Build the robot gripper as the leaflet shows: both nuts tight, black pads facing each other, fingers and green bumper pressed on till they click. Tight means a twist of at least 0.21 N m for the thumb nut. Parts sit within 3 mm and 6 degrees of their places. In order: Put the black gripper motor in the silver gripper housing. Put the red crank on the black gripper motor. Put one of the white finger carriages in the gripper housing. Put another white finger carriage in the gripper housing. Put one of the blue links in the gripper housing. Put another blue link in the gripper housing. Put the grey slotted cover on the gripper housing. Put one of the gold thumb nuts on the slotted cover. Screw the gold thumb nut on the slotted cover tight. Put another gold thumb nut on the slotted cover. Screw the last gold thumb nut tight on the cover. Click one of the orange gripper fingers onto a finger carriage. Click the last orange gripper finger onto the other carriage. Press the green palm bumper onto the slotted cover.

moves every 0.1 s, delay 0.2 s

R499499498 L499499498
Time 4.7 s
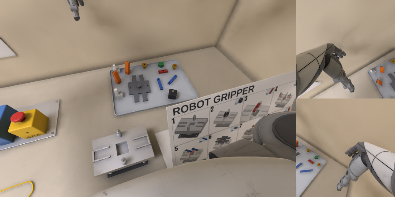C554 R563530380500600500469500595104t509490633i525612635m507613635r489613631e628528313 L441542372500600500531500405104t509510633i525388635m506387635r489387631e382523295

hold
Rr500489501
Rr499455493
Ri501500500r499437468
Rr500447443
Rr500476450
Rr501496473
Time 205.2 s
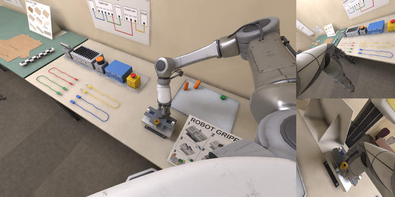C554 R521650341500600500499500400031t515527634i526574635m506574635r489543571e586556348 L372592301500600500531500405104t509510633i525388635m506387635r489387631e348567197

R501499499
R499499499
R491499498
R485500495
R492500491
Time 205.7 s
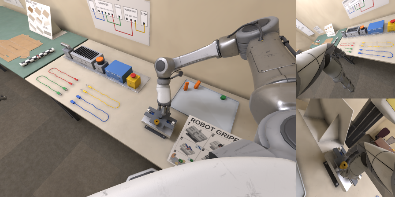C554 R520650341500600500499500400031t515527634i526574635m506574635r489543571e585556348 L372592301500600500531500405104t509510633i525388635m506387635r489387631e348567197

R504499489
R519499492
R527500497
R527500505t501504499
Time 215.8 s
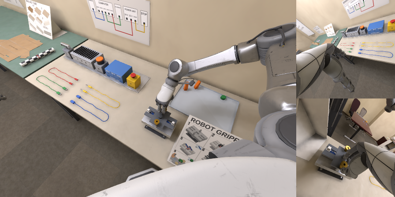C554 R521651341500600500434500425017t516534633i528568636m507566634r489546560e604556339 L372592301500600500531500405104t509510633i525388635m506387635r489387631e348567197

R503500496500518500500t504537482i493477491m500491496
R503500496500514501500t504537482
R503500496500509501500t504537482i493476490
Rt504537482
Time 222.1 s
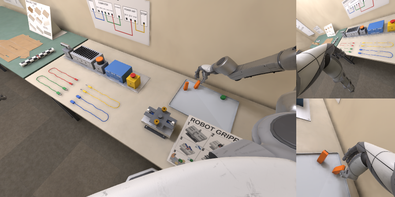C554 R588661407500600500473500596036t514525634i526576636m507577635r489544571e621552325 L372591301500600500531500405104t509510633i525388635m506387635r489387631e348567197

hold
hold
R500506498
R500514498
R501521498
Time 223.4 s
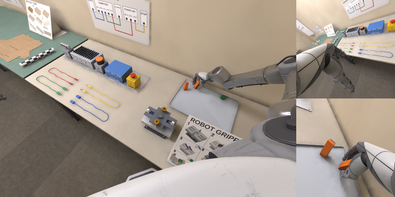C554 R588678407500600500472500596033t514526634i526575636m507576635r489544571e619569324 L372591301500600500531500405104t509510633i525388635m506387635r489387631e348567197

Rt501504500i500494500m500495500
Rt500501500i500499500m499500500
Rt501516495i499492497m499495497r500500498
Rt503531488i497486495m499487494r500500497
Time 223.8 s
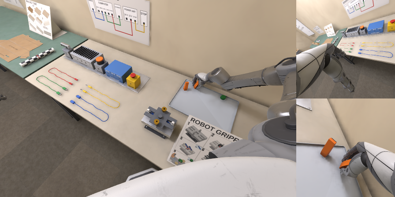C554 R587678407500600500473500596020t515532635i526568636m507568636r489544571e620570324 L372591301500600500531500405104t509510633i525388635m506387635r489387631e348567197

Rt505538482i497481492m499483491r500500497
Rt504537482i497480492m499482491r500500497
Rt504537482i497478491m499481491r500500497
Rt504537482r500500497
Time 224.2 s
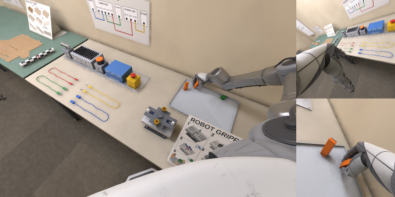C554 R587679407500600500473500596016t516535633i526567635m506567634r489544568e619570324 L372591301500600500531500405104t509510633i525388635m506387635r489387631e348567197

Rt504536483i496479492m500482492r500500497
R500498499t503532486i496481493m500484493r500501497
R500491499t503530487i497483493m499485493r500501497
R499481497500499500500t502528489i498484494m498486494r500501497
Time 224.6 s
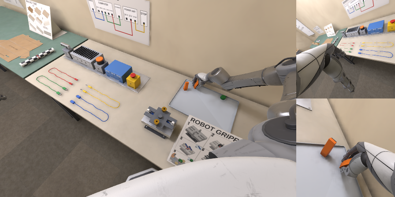C554 R587679407500600500473500596016t516535634i526567635m507567635r489544564e620570324 L372591301500600500531500405104t509510633i525388635m506387635r489387631e348567197

R495469491500493500500t502526490m499487495r500501498
R488462482500486500500t502526490i498485495
R482461472500474500500t502525490r500502499
R477464465500463500500t502525490
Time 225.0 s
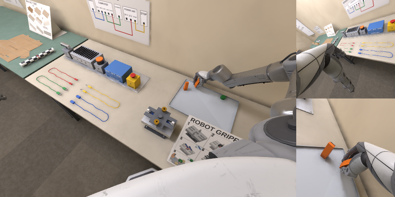C554 R586670405500600500466500594016t516535634i526567635m506567635r489545561e623559322 L372591301500600500531500405104t509510633i525388635m506387635r489387631e348567197

R478470464499457500500t501524490m499488494
R479475467499455501500t502526490m499487494
R480479469499455501500t502527490
R480480470499455501500t502530488i497484494m500487494
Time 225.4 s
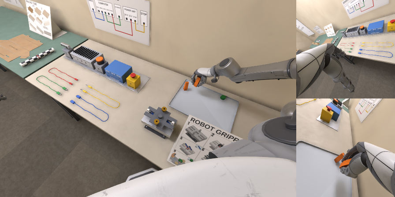C554 R577656392501600501424500564016t516534634i526567635m506567635r489547560e630556315 L372591301500600500531500405104t509510633i525388635m506387635r489387631e348567197

R481480471499455500500t502530488m500486494
R481480471498455500500t502530488
R480481470498455500500t502530488
R480481469498455500500t502530488
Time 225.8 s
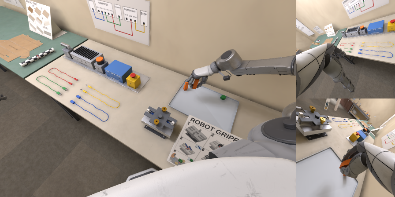C554 R569648379501600502400501505016t516535634i526567635m507567635r489547560e629554316 L372591301500600500531500405104t509510633i525388635m506387635r489387631e348567197

R479481468499455500500t502530488
R477480466499455500500t502530488
R473478459498457499500t502529488
R470476453498463499500t502529488
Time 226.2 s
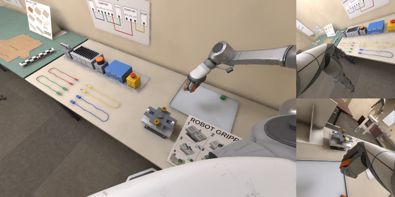C554 R561640367500600502417501444016t516535634i525567635m507567635r489547560e624552322 L372591301500600500531500405104t509510633i525388635m506387635r489387631e348567197

R466476448499477499500t502529488
R465476446499491500500t502529488
R466478447t502529488
R469484450t502529488
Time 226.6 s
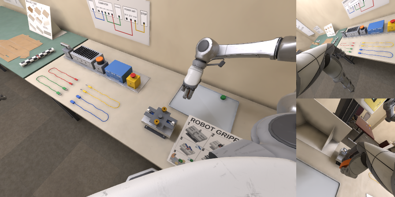C554 R548631347501600502448502414016t516535634i526567635m507567635r489547560e622548325 L372591301500600500531500405104t509510633i525388635m506387635r489387631e348567197

R473496458t502529488
R477508466t501529488
R483523475t501529488
R490534482t501529488
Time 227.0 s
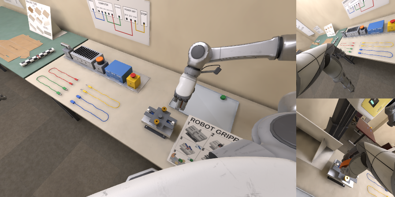C554 R536627329501600502449502414016t516535634i526567635m507567635r489547560e620549327 L372591301500600500531500405104t509510633i525388635m506387635r489387631e348567197

R495539490t501529488
R499537495t501529488
R500527498t501529488
R501517499t501529488
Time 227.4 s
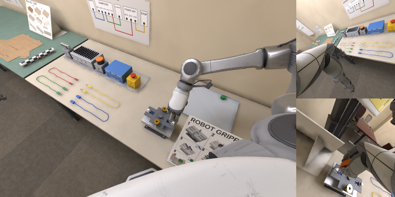C554 R532641322501600500449501414016t516535634i526567635m507567635r489547560e617559329 L372591301500600500531500405104t509510633i525388635m506387635r489387631e348567197

R500508499t501529488
R500503499t501529488
R501501499t501529488
R501500499t501529488
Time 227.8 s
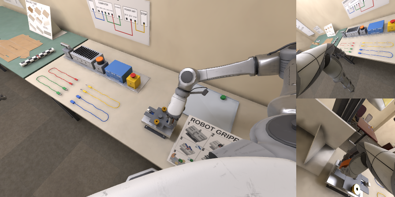C554 R531648322500600500449500414016t516535634i526567635m507567635r489547560e616562329 L372591301500600500531500405104t509510633i525388635m506387635r489387631e348567197

Rt501529488
Rt501529488
Rt501529488
R500500499499500500500t501529488
R500501499497500500500t502534485i497482493m499484492
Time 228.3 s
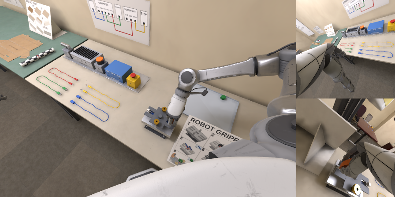C554 R531648322500600500449501414016t516535634i526567635m507567635r489547560e616562329 L372591301500600500531500405104t509510633i525388635m506387635r489387631e348567197

R500502499t502537483i497480492m499482492
R501504500t502538482i497479492m498482491
R501505499t502538482m498482491
R501506499t503538482
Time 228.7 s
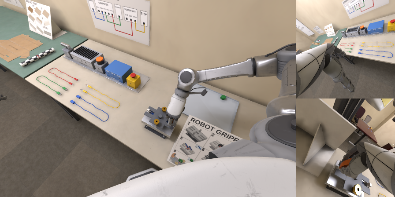C554 R531649322500600498449498414016t516535634i526566635m507567635r489547560e615564330 L372591301500600500531500405104t509510633i525388635m506387635r489387631e348567197

R500505499t502538482
R500505499t502538482
R501505499t502538482
R501505499t502538482
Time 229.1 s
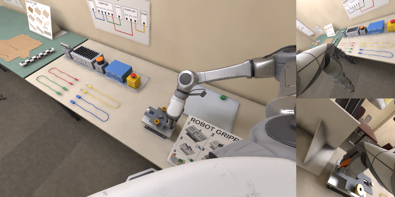C554 R531652322500600498449498414016t516535634i526566635m507567635r489547560e615565330 L372591301500600500531500405104t509510633i525388635m506387635r489387631e348567197

R501507499t502538482
R501509500t502538482
R501510500t502538482i496480492
Rt505539481
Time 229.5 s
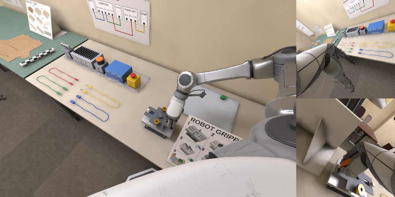C554 R531653322500600498449498414015t516535634i526566635m507567634r489547560e614566330 L372592301500600500531500405104t509510633i525388635m506387635r489387631e348567197

Rt505539482
R501500500t505539482
Rt505538482
Rt505539481
Rt505539481
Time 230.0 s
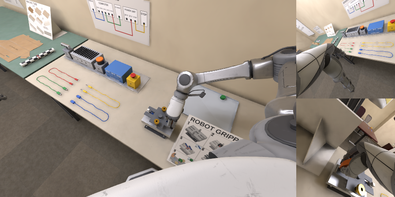C554 R531652322500600498449498414016t516535634i526566635m507567634r489547560e614566330 L372592301500600500531500405104t509510633i525388635m506387635r489387631e348567197

Rt505539481
Rt505539481
Rt505539481
R501501499t505539481
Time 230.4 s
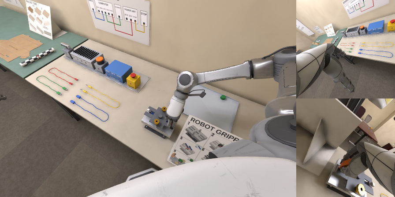C554 R531652322500600498449498414016t516535634i525566635m507567634r489547560e615566330 L372591301500600500531500405104t509510633i525388635m506387635r489387631e348567197

R501500499t502523492i498488496m499490496
Rt500502500i500499500m500499500
Rt500499500i500501500m500501500
hold
Rt500500499i500501499m500501499
Ri500501500m500501500
Rt499497500i500504500m500504500
Rt499492500i500508500m500509500r500498505
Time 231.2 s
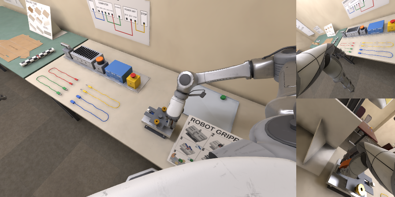C554 R531652322500600498449498414021t516532634i526569635m507569634r489547560e615566330 L372591301500600500531500405104t509510633i525388635m506387635r489387631e348567197

Ri500506500m500507501r500497507
Rt499496500m500503501r500497507
Rr500499506
hold
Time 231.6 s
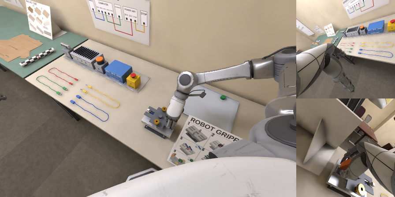C554 R531652322500600498449498414035t514525634i526576635m507577635r489544567e615566330 L372591301500600500531500405104t509510633i525388635m506387635r489387631e348567197

Rr500500503
hold
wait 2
R500496499
R500488499
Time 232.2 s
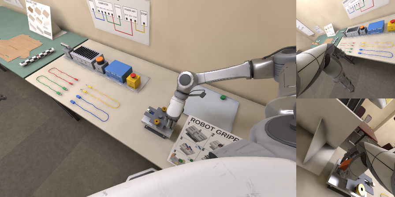C554 R531652322500600498449498414035t514525634i526576635m507576635r489543571e615566330 L372591301500600500531500405104t509510633i525388635m506387635r489387631e348567197

R501476499
R501461499
R501452501
R502450503500498500500
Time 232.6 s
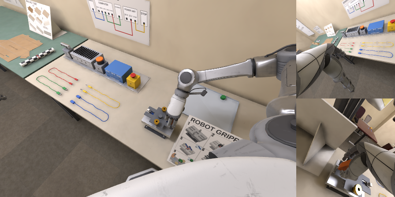C554 R531645322500600498449498414035t514525634i526576635m507576635r489543571e617560329 L372591301500600500531500405104t509510633i525388635m506387635r489387631e348567197

R505456508500495499500
R508466516499491499500
R512479526499486500500i500501500m500501500
R516493536500478500500
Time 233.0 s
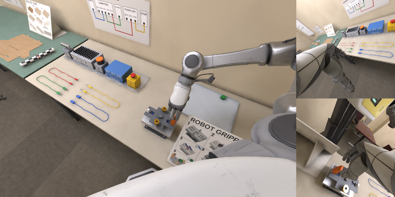C554 R533626325501600499453499412035t514525634i526576635m507576635r489543571e618550329 L372591301500600500531500405104t509510633i525388635m506387635r489387631e348567197

R520504543500470500500
R521512547500463499500
R522516548501459499500e465506526
R521517547502457499500
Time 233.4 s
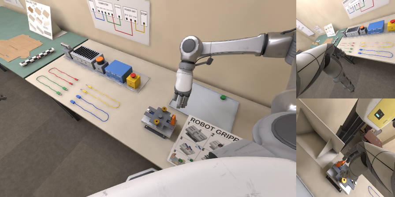C554 R540624340500600498486498401035t514525634i526577635m507577635r489543571e611552335 L372591301500600500531500405104t509510633i525388635m506387635r489387631e348567197

R521517545502456499500
R521518543502456499500
R520519543502456499500
R521521543501457498500
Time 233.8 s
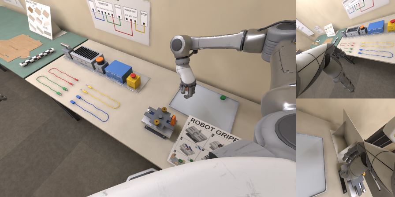C554 R549632360500600499546499411036t514525634i526577635m507577635r489543571e599554342 L372592301500600500531500405104t509510633i525388635m506387635r489387631e348567196

R522524545501457498500
R522526548502456499500
R523527549502458500500
R523528548502462500500
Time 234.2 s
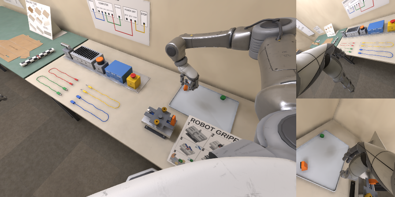C554 R557641379500600499589499455036t514525634i526577635m507577635r489543571e593554345 L372592301500600500531500405104t509510633i525388635m506387635r489387631e348567196

R522529544502469500500
R518527536502478500500
R513523524501486499500
R506517512501493499500
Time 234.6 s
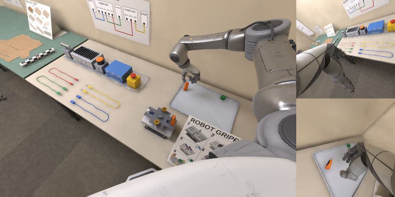C554 R566653399500600499600500503036t514525634i526577635m507577635r489543571e591558346 L372592301500600500531500405104t509510633i525388635m506387635r489387631e348567196

R502512503502497500500
R501506500
R501502499
hold
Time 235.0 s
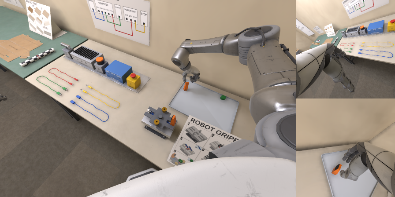C554 R568660403500600500599500512036t514525634i526577635m507577635r489543571e589561346 L372592301500600500531500405104t509510633i525388635m506387635r489387631e348567196

hold
hold
R500507499
R500516499
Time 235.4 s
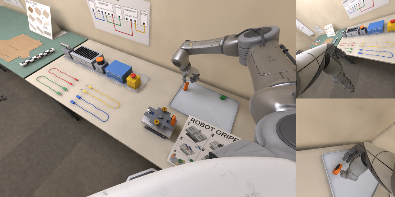C554 R568660403500600501599500512036t514525634i526577635m507577635r489543571e589561346 L372592301500600500531500405104t509510633i525388635m506387635r489387631e348567196

R501522499
R501524500500500500500
R501525500
R501525499
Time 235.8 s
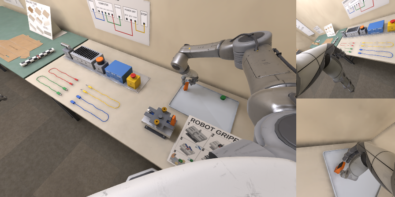C554 R568669404500600500599500512036t514525634i526577635m507577635r489543571e586567347 L372592301500600500531500405104t509510633i525388635m506387635r489387631e348567196

R501519499
R500513499i500498500m500498500
R501507499t501504501i500495500m500494500
R501503499t501507501i500491500m500491500
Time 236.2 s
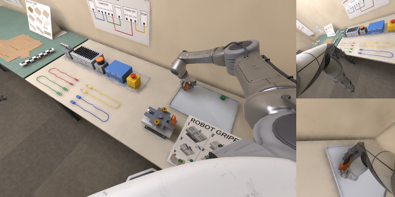C554 R568678404500600500599500512035t514525634i526576635m507577635r489543571e583573346 L372592301500600500531500405104t509510633i525388635m506387635r489387631e348567196

Rt502510500m500495500
Rt501505500i500495500m500494500
Rt501505500i500496500m500496500
R500499499t501514496i499492498m500493497r500500499
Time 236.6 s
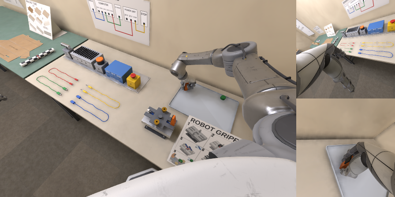C554 R568679404500600500599500512020t516532635i526568636m507569636r489543571e582574346 L372592301500600500531500405104t509510633i525388635m506387635r489387631e348567196

Rt503529488i498486494m499487493r500500497
Rt504534485i497484493m499485492
Rt503529488i497486495m499487494r500500497
Rt504533486i497482494m499484493r500500497
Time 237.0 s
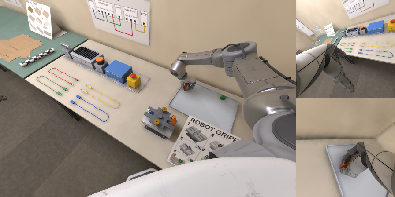C554 R568679404500600500599500512016t516535634i526567635m507567635r489543569e582574346 L372592301500600500531500405104t509510633i525388635m506387635r489387631e348567196

Rt504533485r500500497
Rt503532486r500500497
Rt503530488i497483494m499485494r500501497
Rt502527489i497484494m499486494r500501497
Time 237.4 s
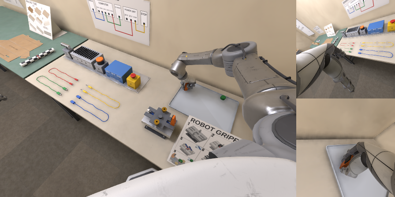C554 R568679404500600500599500512016t516535634i526567636m507567635r489544565e582574346 L372592301500600500531500405104t509510633i525388635m506387635r489387631e348567196

R501499499t502525491i497486495m499487495r500501497
Rt502523492i497487496m499488495
Rt502521493i497488496m499489496r500501498
R501499499t501520493m500490496
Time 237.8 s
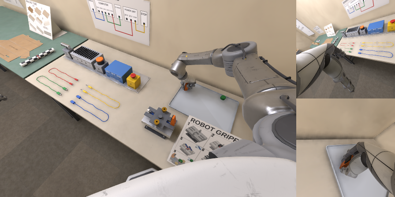C554 R568679404500600500599500512016t516534634i526567636m507567635r489545562e582574346 L372592301500600500531500405104t509510633i525388635m506387635r489387631e348567196

Rt501520493i498489496m500491496r500502499
Rt501520493
R500496498t501522492i499488496m499490495
R498489497500501500500t502524492i499487496m499489495
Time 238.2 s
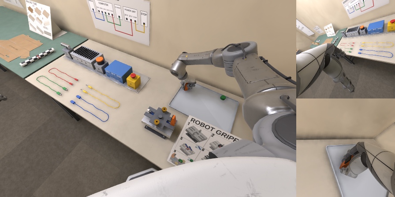C554 R568679404500600500599500512017t516534634i525567635m507567635r489547560e582574346 L372592301500600500531500405104t509510633i525388635m506387635r489387631e348567196

R492481491500505500500t502526490i498486495m499488494
R482476483500511500500t502527490
R472474473500520500500t502526490m500488495
R462473466499529500500t502527490
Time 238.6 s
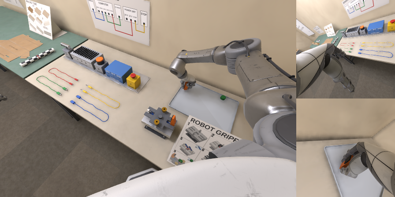C554 R564672400500600501600500505016t516534634i526567635m506566635r489547560e583569347 L372592301500600500531500405104t509510633i525388635m506387635r489387631e348567196

R458473462499536500500t502527490
R458475462499540500500t502527490
R461477463499542500500t502526490
R463479464498542501500t501526490e491507502
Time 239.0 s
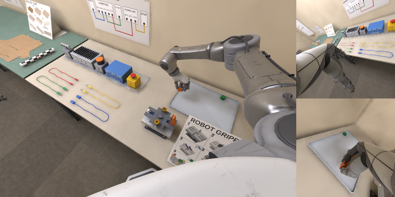C554 R548661385501600502591500458016t516534634i525566635m507567635r489547560e580568348 L372592301500600500531500405104t509510633i525388635m506387635r489387631e349567196

R464480465498542501500t501525491
R464482467499542501500t501525491
R464484466499542501500t501525491i498487496
R464485466499543501500t501525491m499489495
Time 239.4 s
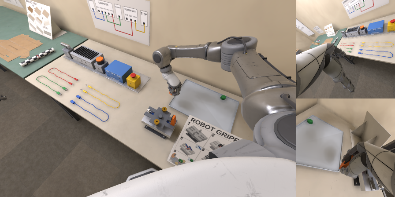C554 R532652371501600501551501414016t516534634i525566635m507567635r489547560e579571348 L372592301500600500531500405104t509510633i525388635m506387635r489387631e348567196

R463485465499543501500t501525491
R461486463499542501500t501524491
R460487462499539502500t501523492
R462489463499535502500t501523492i498488496m499489496
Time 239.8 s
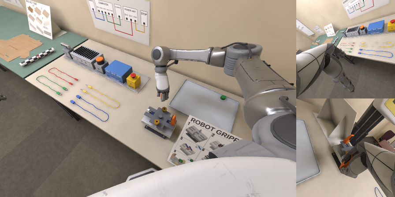C554 R516646357502600501492501400016t516534634i525567636m507567635r489547560e585575345 L372592301500600500531500405104t509510633i525388635m506387635r489387631e348567196

R467493468499527502500t501523492
R473499475499519502500t500522492m499490496
R482505483499512502500t500522493i499488496
R491509490t500522493
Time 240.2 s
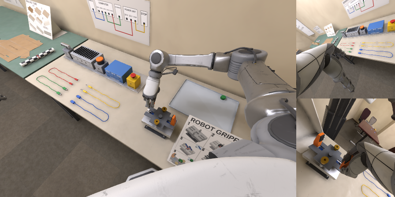C554 R502644344501600501454501411016t516534634i525567636m507567635r489547560e588578343 L372592301500600500531500405104t509510633i525388635m506387635r489387631e348567197

R498509496499502501500t500522493
R501505498t500522493i498489496
R501502499t500521493
Rt500520493m500491496
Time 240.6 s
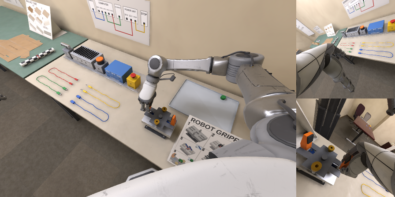C554 R499647341501600500449500414017t516534634i526566636m506567635r489547560e588580342 L372592301500600500531500405104t509510633i525388635m506387635r489387631e348567197

Rt500520493
Rt500521493
Rt500522492
Rt500523492i498488496m499490496
